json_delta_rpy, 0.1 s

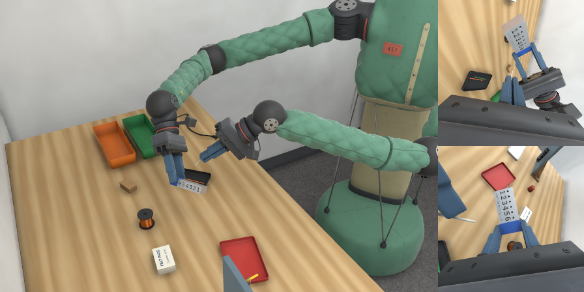R 1013 -427 137, 51 51 -69, 79 3 61, 40. L 926 -389 165, 43 -71 -57, 33 -46 82, 2. Camera 1706 102 839, -71 -41 -57, -48 88 -3

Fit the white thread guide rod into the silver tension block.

{"right": {"grip": 0.00}, "left": {"position": {"x": 4.1, "y": 3.1, "z": 4.3}, "rotation": {"roll": -1.3, "pitch": 2.6, "yaw": 2.8}, "grip": 0.00}}
